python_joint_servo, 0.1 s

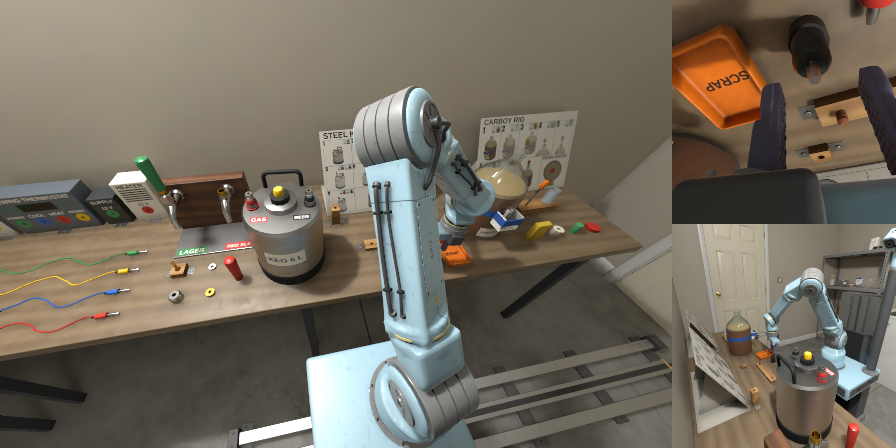R joints -14 35 -65 127 31 54 95, 373 -218 83, 0 0 -100, 18 98 0, 43. Torso joints 396. Camera 18 170 634, 67 -13 -73, -19 -98 0
arm.servo_j([-0.248, 0.616, -1.128, 2.219, 0.549, 0.946, 1.655])
arm.gripper.move(0.043)
torso.move(0.396)

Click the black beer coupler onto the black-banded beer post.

arm.servo_j([-0.243, 0.620, -1.119, 2.221, 0.559, 0.939, 1.649])
